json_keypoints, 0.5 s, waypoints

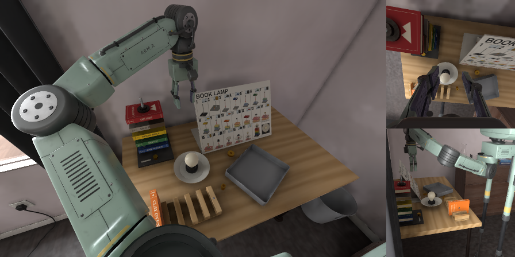R 700 -159 305, 0 -1 -100, 11 -99 1, 50. Base. Head -20 44. Camera 233 -27 622, 68 -24 -70, -33 -94 0
{"arm": {"points": [700.0, -158.4, 424.8, 696.3, -124.3, 304.5, 703.9, -193.9, 305.0]}, "base": [0.0, 0.0, 0.000], "head": [-0.340, 0.769]}

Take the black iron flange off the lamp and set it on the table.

{"arm": {"points": [774.3, -14.3, 456.9, 773.8, 20.7, 336.9, 774.8, -49.4, 337.0]}, "base": [-0.1, 0.1, 0.000], "head": [-0.340, 0.768]}
